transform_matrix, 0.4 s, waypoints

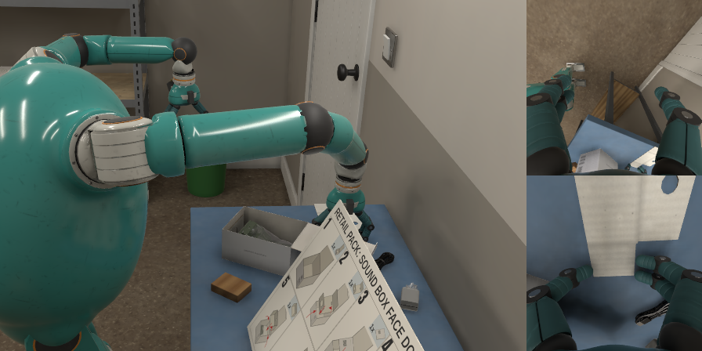R 583 -191 6, 0 1 -100, 89 -46 -1, 55, tips 0 -37 135, 12 35 135, -12 35 135. L 437 331 121, 0 -1 -100, 100 2 0, 118, tips 0 68 146, 12 -67 147, -12 -67 147. Base. Camera -314 -1142 834, 51 73 -46, 83 -55 4
right matrix: 0.458 0.889 -0.004 0.583 0.889 -0.458 0.009 -0.191 0.006 -0.008 -1.000 0.006; gripper: 0.055; thumb: 0.000 -0.037 0.135; index: 0.012 0.035 0.135; middle: -0.012 0.035 0.135
left matrix: -0.017 1.000 0.001 0.437 1.000 0.017 -0.006 0.331 -0.006 0.001 -1.000 0.121; gripper: 0.118; thumb: 0.000 0.068 0.146; index: 0.012 -0.067 0.147; middle: -0.012 -0.067 0.147
base: 0.000 0.000 0.000

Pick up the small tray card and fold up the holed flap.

right matrix: 0.459 0.889 -0.002 0.583 0.889 -0.459 0.008 -0.191 0.006 -0.005 -1.000 0.001; gripper: 0.034; thumb: 0.000 -0.018 0.128; index: 0.012 0.021 0.132; middle: -0.012 0.021 0.132
left matrix: -0.017 1.000 0.002 0.437 1.000 0.017 -0.006 0.331 -0.006 0.002 -1.000 0.121
